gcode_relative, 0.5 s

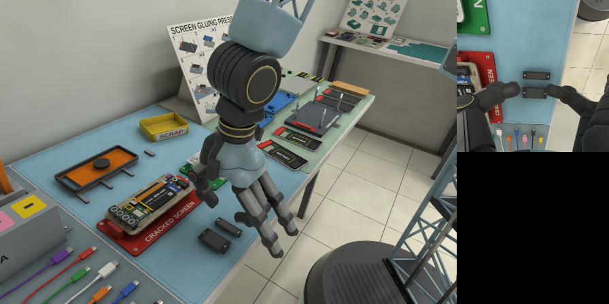R 671 123 851, 0 0 -100, -78 63 0, 41, tips 0 -34 158, 30 124 157, 0 31 161, -30 124 157. Camera 740 554 1285, -12 -82 -56, -99 7 10

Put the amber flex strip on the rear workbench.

G91 G1 X90.1 Y-16.0 Z15.4 A0.3 B0.6 C0.1 S15.3
M100 (thumb) 0.0 8.6 0.3
M100 (middle) 0.0 -8.4 -0.2
